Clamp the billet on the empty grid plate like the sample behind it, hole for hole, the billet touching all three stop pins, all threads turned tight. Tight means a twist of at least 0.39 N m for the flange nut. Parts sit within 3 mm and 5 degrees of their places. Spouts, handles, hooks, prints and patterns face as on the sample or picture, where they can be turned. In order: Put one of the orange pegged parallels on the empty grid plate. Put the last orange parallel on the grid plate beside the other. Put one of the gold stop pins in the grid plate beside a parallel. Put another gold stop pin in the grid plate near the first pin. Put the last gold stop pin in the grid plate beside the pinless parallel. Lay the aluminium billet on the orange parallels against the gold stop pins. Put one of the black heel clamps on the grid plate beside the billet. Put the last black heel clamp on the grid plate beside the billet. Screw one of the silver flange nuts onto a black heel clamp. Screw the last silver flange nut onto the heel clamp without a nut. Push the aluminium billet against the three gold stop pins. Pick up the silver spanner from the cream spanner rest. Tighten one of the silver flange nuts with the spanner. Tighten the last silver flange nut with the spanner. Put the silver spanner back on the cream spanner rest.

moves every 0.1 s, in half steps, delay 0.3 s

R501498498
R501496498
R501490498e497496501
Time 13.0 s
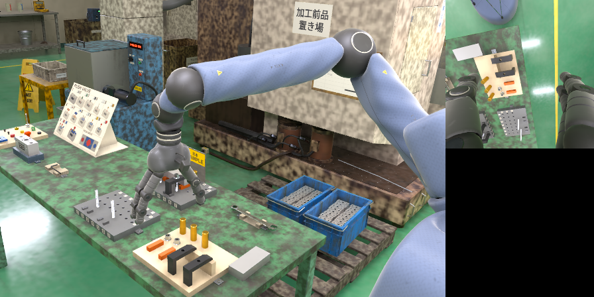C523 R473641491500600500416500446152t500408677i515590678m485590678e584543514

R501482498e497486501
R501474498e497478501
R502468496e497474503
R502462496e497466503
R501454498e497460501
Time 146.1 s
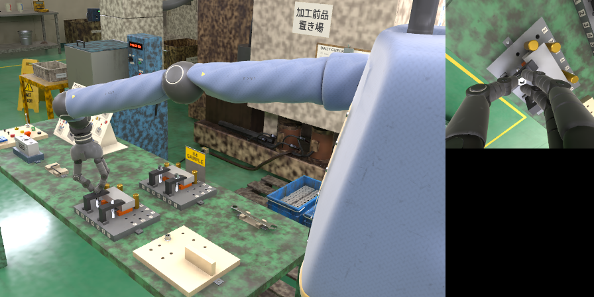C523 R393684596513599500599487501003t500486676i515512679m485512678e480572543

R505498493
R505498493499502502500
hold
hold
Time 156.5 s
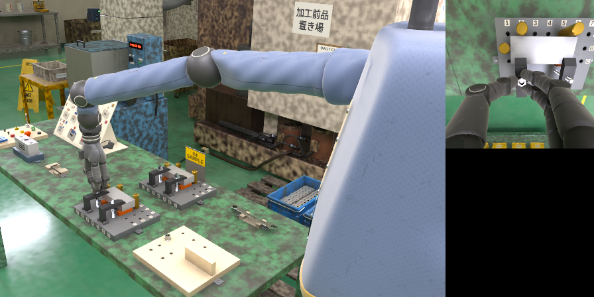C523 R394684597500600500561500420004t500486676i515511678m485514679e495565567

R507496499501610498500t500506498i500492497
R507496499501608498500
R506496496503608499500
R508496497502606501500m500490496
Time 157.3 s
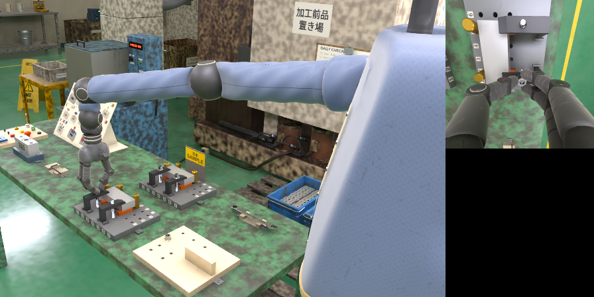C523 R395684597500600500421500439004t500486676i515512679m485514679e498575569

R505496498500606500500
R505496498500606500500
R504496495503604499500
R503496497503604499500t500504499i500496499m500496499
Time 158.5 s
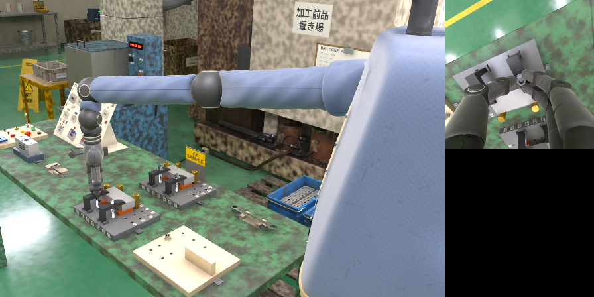C523 R394684596500600499468501595011t500482676i515514678m485517679e498582568

Ri500499500
hold
hold
hold
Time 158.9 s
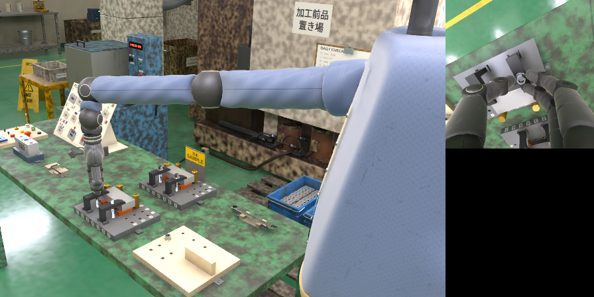C523 R395684596500600499469501595017t500480676i515521678m485519678e498582568

R504494495
hold
hold
hold
R503496493500476500500
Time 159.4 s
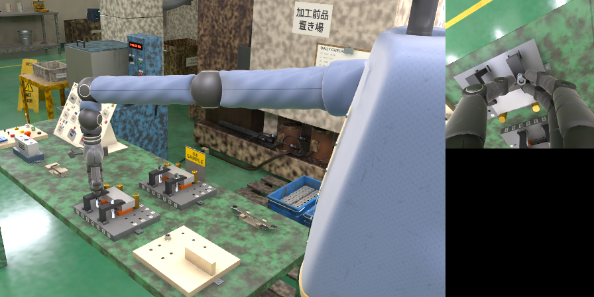C523 R395684596500600499468501595017t500480676i515519678m485519678e498582568

R505496493500450500500
R505496493500426500500
R505496498500408500500e484486481
R505494498500398500500
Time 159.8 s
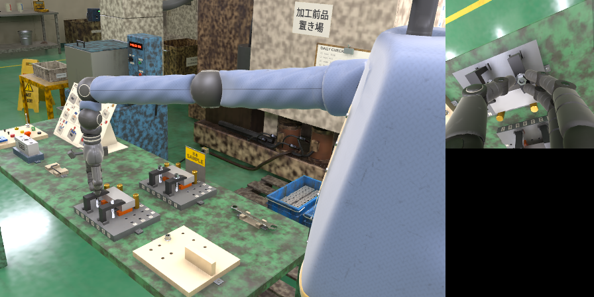C523 R395684595500600499458501591016t500480676i515519678m485519678e498582568

R506494500500398500500
R506498500498398499500
R504496500498398499500
R503494499499396502500
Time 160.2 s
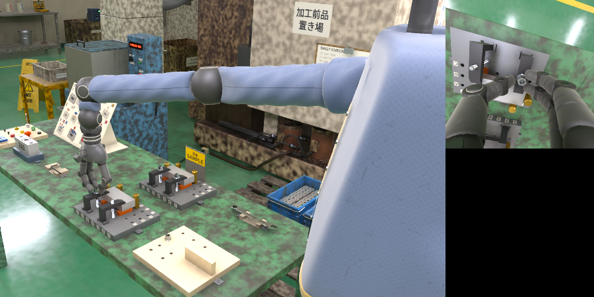C523 R395683596501600500411500546017t500480676i515519678m485519678e498579568

R504494500499396502500e485486490
R504496500500396500500
R499496497500394500500
R499496497500394500500
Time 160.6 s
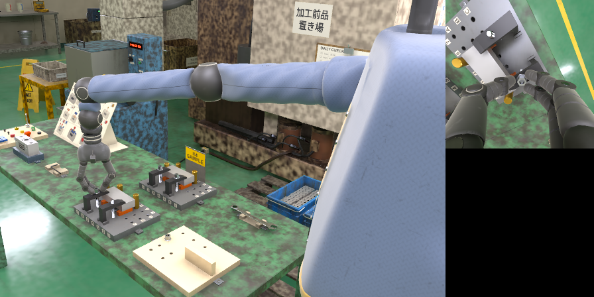C523 R395684597500600500403500474017t500480676i515519678m485519678e498577569

R499494497500394500500
R501496498500392500500e480482481
R501496498500388500500
R501494498500388500500
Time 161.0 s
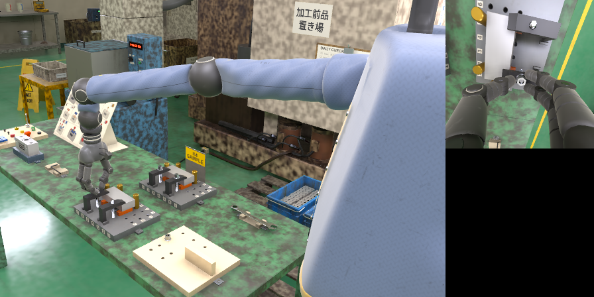C523 R394684597500600500448501415016t500480676i515519678m485519678e497573569

R500496496500388500500
R500496496499388502500
R500496494498386499500
R502494496500386500500
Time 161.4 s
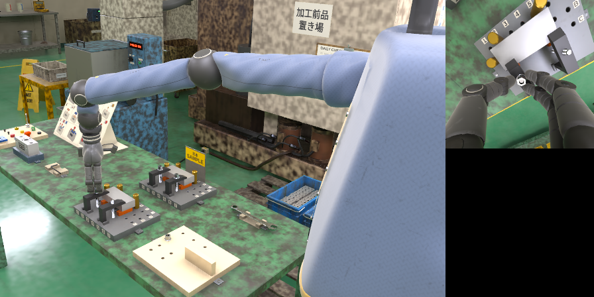C523 R394684597500600501525501403016t500480676i515519678m485519678e496567568

R499496491500386500500
R503496493499388502500
R501496492499386502500
R504496495500388500500t500504500i500496500m500496500
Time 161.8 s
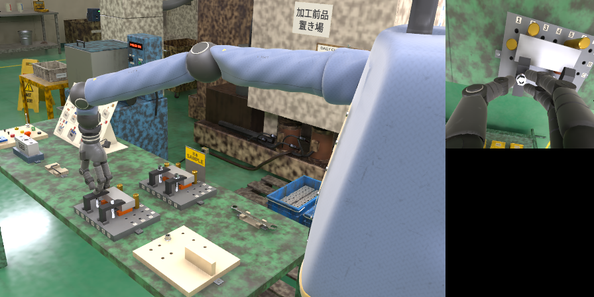C523 R393684597500600501588501452016t500480676i515519678m485519678e495561568

R503496493500398500500i500495500
R503496493500410500500t500504500i500495500m500496500
R503496497500432500500t500505500i500499500m500496500
R503496497500458500500t500499500m500496500
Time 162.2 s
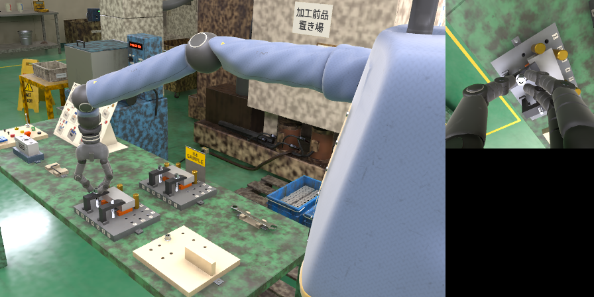C523 R393684596500600500595500531013t500482676i515517678m485517678e495554567

R503496497500492500500t500499500m500496500
R503498497500524500500m500495500
R501498498500564500500m500495500
R500498500500594500500t500502499i500499499m500499499
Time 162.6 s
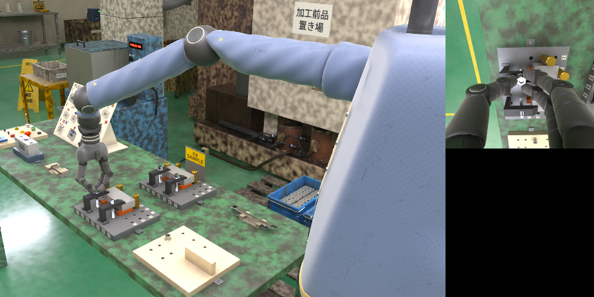C523 R393684595500600500574500567008t500483677i515516678m485513678e493549566

R502498501502610501500t500505498i500496499m500497498
R502498501502614501500t500508497i500494498m500494497
R504496502502614501500t500509497i500493498m500493497
R504498502500614500500t500508497m500492497
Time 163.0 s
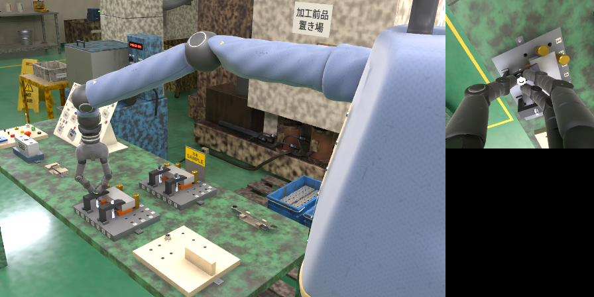C523 R393684596500600500597501523008t500483676i515515678m485512679e494554567

R506498500500614500500
R506498500501614498500
R507498499501614498500
R507498499503614499500
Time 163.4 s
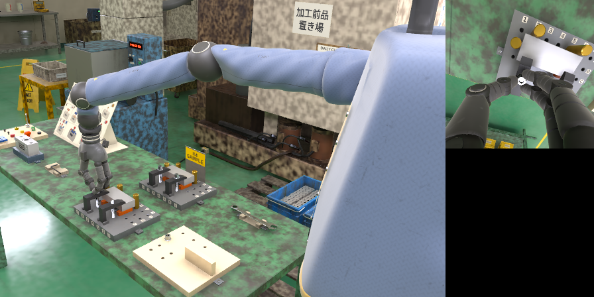C523 R393684596499600500583501445005t500485676i515514678m485512678e496561568

R510498497503612499500
R510498497503610499500
R510498496500610500500
R510498496500608500500
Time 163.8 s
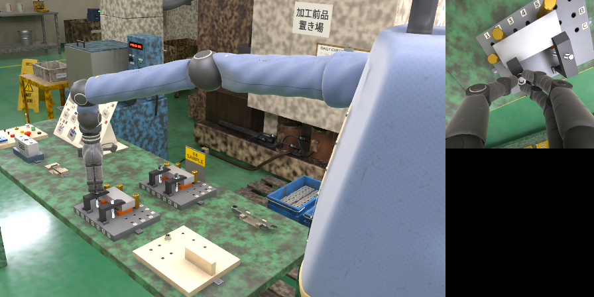C523 R394684597500600501517501401005t500485676i515514678m485511678e496568568

R509498493501608498500
R507498492501608498500
R508500490501608498500
R508498490501604498500e484514476
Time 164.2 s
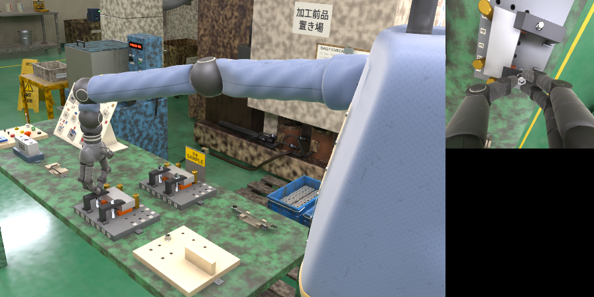C523 R394683597500600500442500419004t500486676i515513678m485512678e498573570

R506500490501604498500
R506500490501604498500
R506498490500604500500
R504500491500602500500
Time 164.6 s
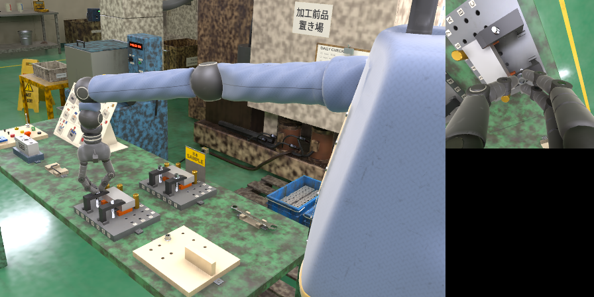C523 R395683597500600500402500482004t500486676i515514678m485512678e498576569

R504500491500602500500t500505498i500495498m500495498
R502498490501602498500t500502499i500498499m500499499
R502498490501596498500t500499500i500501500m500501500
R501498492500576500500t500498500i500502500m500502500
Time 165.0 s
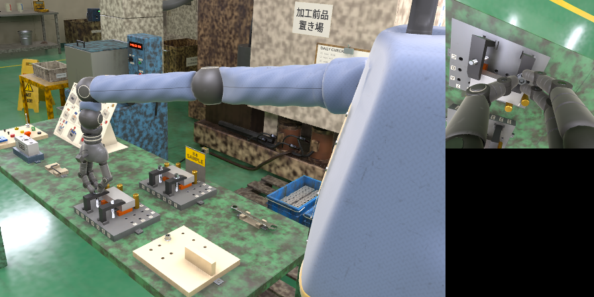C523 R395684596500600500416500553004t500486676i515514678m485512678e499579569

R503498493500550500500t500496500i500503500m500503500
R504498495500526500500t500496500i500504500m500504500e482494480
Rt500498500m500503500
Ri500503500m500502500
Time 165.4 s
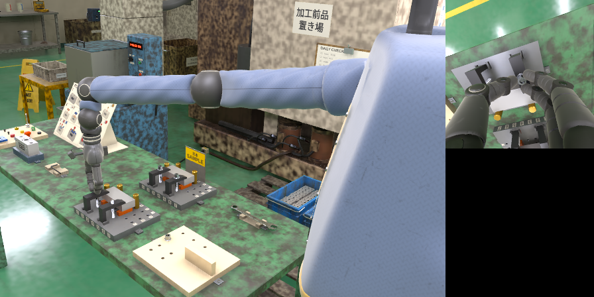C523 R395684595500600499462501592008t500484676i515515678m485514678e498582568

hold
R502496494i500502501
hold
R502496494500496500500t500497500i500502500m500504500
R502496496500492500500t500496500
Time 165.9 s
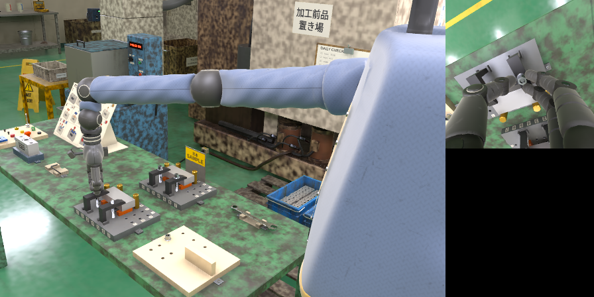C523 R395684595500600499469501595015t500481676i515520678m485517678e498581568

R503494497500480500500
R503494497500462500500
R505496498500440500500m500501500
R506496496499422502500
R507494499500412500500t500504500i500496500m500495500
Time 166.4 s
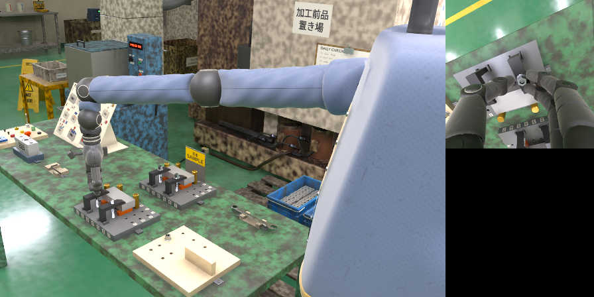C523 R394684595500600499462501592021t500478676i515521678m485521678e498581567

R507494499500408500500
R503496497500410500500t500504500i500496500m500495500
R504498500500418500500t500504500i500495500m500495500
R503496497498434499500t500504500m500495500
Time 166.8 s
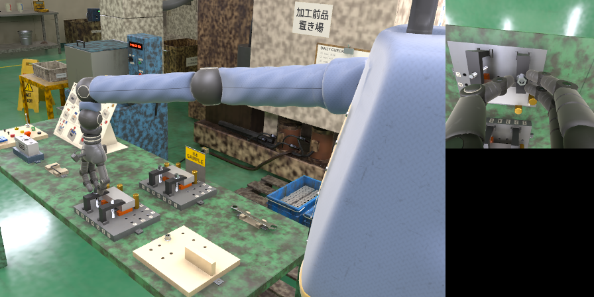C523 R395684596500600499421501562020t500478676i515521678m485521678e498579568

R503496497500456500500t500504500i500495500m500495500e483486482
R504496495500482500500t500504501i500495500m500494500
R506496496500510500500t500499500i500495500m500500499e487490484
R504498495500544500500i500494500m500500499e487500480
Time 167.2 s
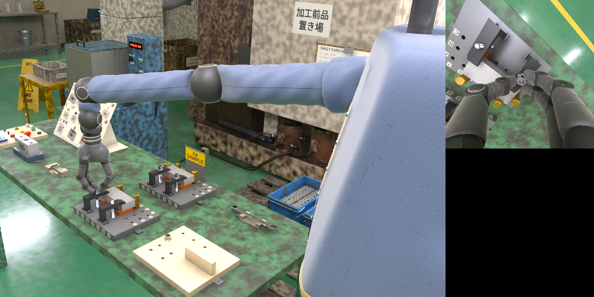C523 R395684596501600500400501508009t500484676i515516678m485514678e497577568

R505498493500576500500t500502499i500498499m500496499
R503498493500594500500t500502500i500500499m500498500
R505498493501596498500t500501501i500502500m500499501
R503498493501580498500t500499500i500503500m500501500
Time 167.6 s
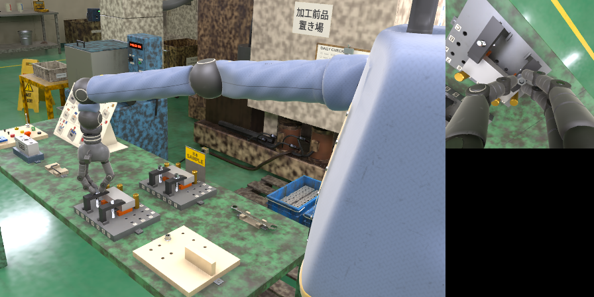C523 R395684596501600500401501512007t500483677i515512679m485514678e497574569

R503498493502556501500t500497500i500504500m500503500
R504498495502534501500t500496499i500505500m500504499
Rt500496500i500507500m500506499
Ri500507500m500504499
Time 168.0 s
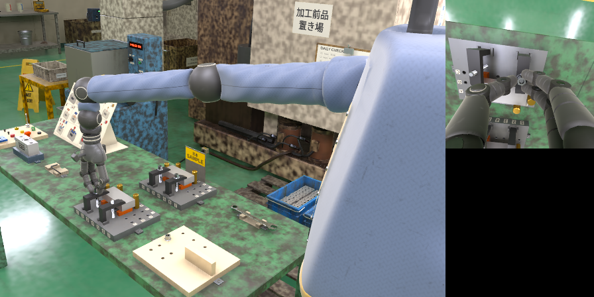C523 R394684595501600499428501569007t500484677i515513678m485515680e497577567

Rt500499500m500502500
Ri500501500m500499500
Ri500499500
hold
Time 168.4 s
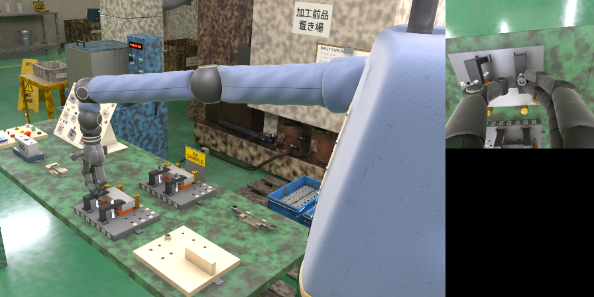C523 R395684596500600499439501579018t500479677i515519678m485520678e498578568

hold
Ri500499500
R506496496
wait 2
R502488494
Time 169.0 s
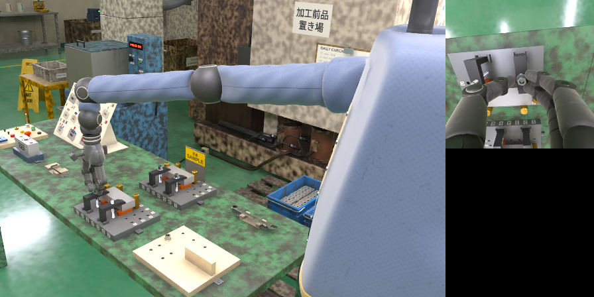C523 R395684595500600499439501579017t500479677i515519678m485519678e498578568

R502480494
R502470496
R507468494
R525468482500494500500
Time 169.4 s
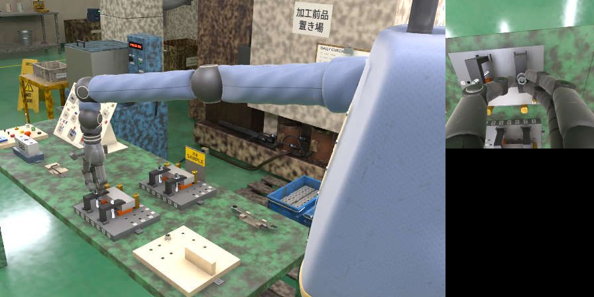C523 R395683595500600499439501579017t500479677i515519678m485519678e498578569

R548474468500484500500i500501500m500501500e552490558
R565484457501474503500e573494575
R572492449501468503500e571482570
R578500445501464503500e567468564
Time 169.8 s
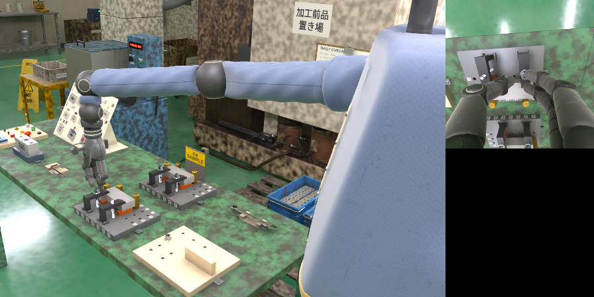C523 R398677594500600500436500577017t500479677i515519678m485519678e502575573

R580502442501462503500e564448556
R584506441499460502500e558434547
R583508443499460502500e545430538
R583512443499460502500e545454533
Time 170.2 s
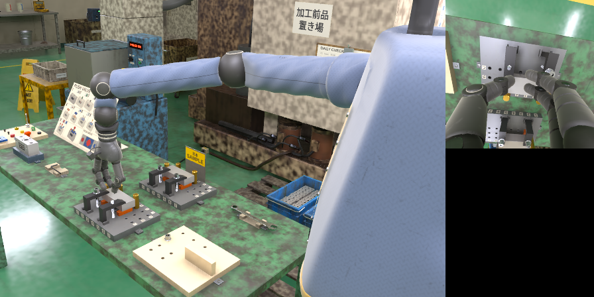C523 R412676584497600502420496560018t500479677i515520678m485520678e518570590

R583516443499460502500e552484532
R583516445497460501500e553498530
R583518445497460501500
R581518444498460504500
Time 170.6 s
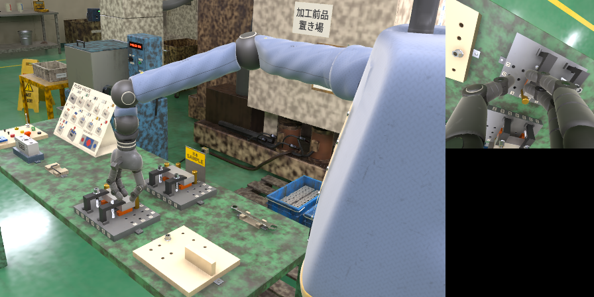C523 R429679573494600503407494535018t500479677i515520678m485520678e530557599

R579520444498460504500e554526526
R580524446498460504500
R578528445499460502500
R570530451499464502500
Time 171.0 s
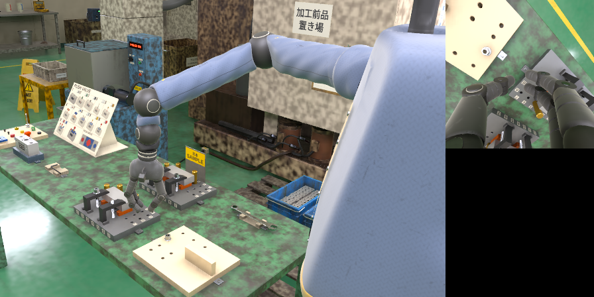C523 R446683562491600501401491507018t500479677i515520678m485520678e542557606

R560536458497468501500
R542534472497480501500e523520507
R524526484e510514502
R508514490
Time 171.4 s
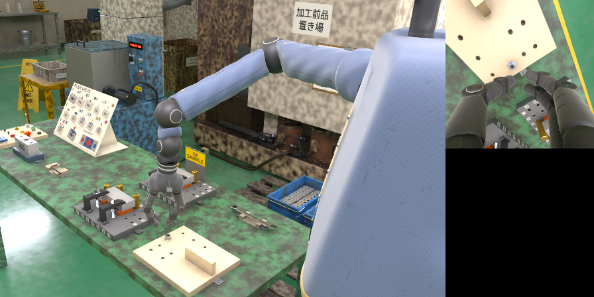C523 R461689552489599499403489480018t500479677i515520678m485520678e551562610

hold
hold
R501496498
hold
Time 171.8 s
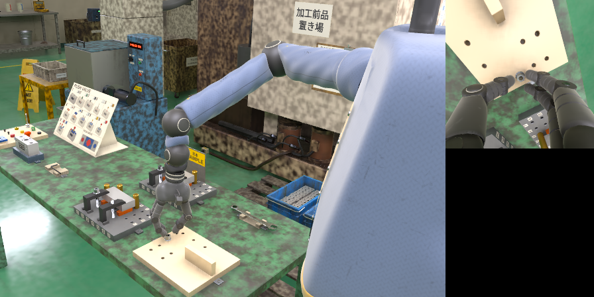C523 R465695549489599497404489474018t500479677i515520678m485520678e554565610

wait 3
R500498500
hold
hold
R499498497
hold
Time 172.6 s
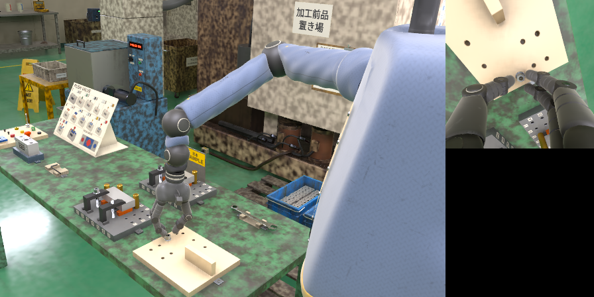C523 R465695549489599497404489475018t500479677i515520678m485520678e554565611

hold
R501502498
R498510499
R499518497
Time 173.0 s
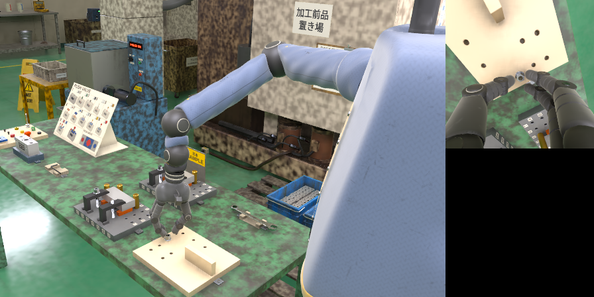C523 R465695549489599497404489475018t500479677i515520678m485520678e554565610

R499518497
R501516498
R502510496
R502504496
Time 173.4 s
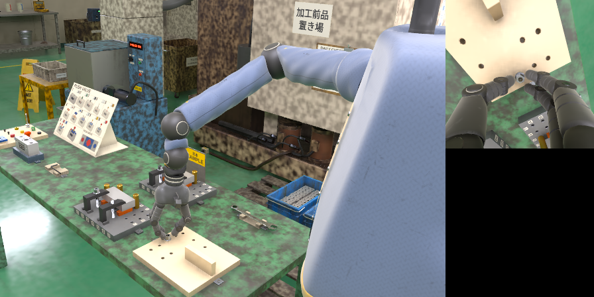C523 R465698549489599497404489475018t500479677i515520678m485520678e553567610

R502504496t500505500i500495500m500494500
Rt500504500
Rt500504500i500495500m500494499
Rt500504501i500495500m500494500
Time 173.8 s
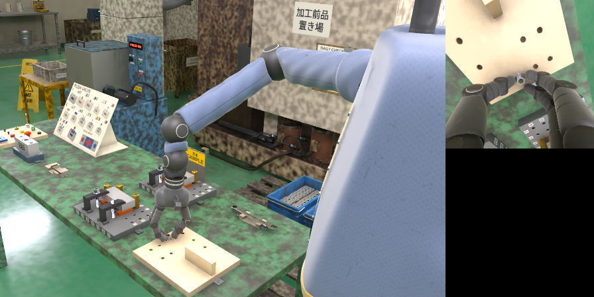C523 R465700549489599497404489475017t500480676i515520678m485520678e553568610

Ri500495500m500495500
Rt500498501i500495500m500498500
Rt500502499i500498499m500498499
Rt500505498i500497498m500496498
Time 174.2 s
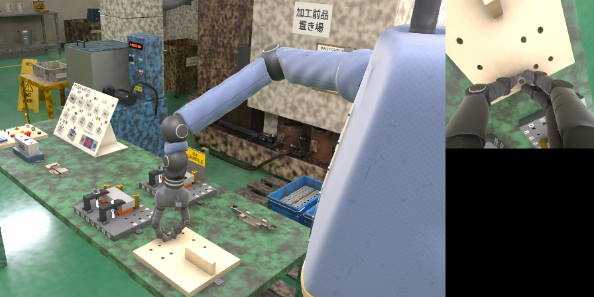C523 R465700549490599497404489475006t500485677i515514678m485513679e553568610

Rt500507497i500496497m500495497
Ri500495498m500495498
Rm500495498
hold
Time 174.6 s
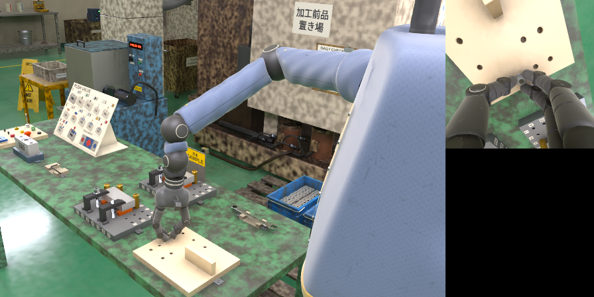C523 R465700549490599497404489475005t500485676i515513678m485512678e553568610

hold
R501494498
R499488497499498502500
R493478501499492502500
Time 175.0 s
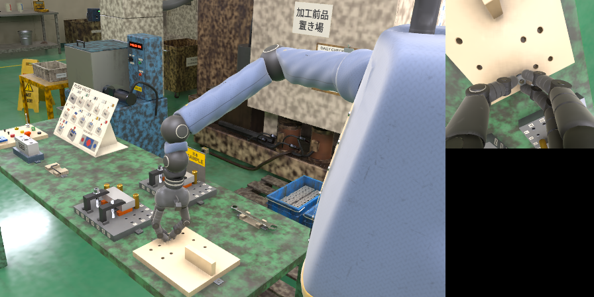C523 R465700549489599497404489475004t500486676i515513678m485512678e553568610

R484470507500484500500
R472466515500474500500e488474497
R465468518500466500500
R461470521500462500500
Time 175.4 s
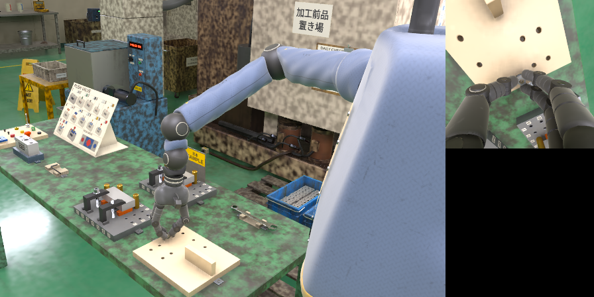C523 R464697550489599496405488471004t500486676i515513678m485512678e554567610

R461474521500460500500
R459474522500460500500
R459476522500460500500e470476488
R459478522500462500500
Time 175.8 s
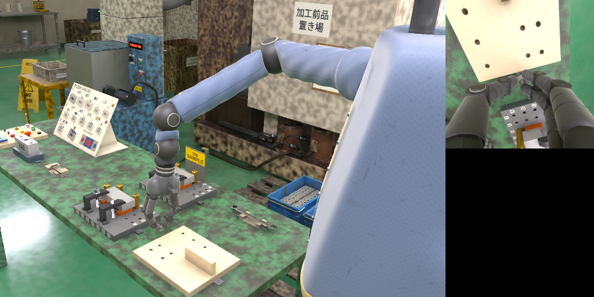C523 R456692554490599494415488449004t500486676i515513678m485512678e551562609

R459478522500462500500
R459480520502460501500
R459478522502460501500
R459480522500460500500
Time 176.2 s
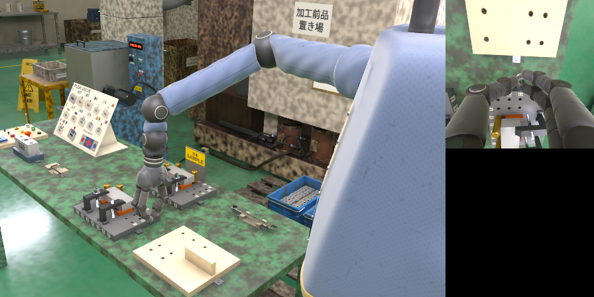C523 R447687559493599491433488427004t500486676i515513678m485512678e545557607

R458480524500462500500
R459480522499462502500e458482476
R459480522502460501500
R457482521502460501500
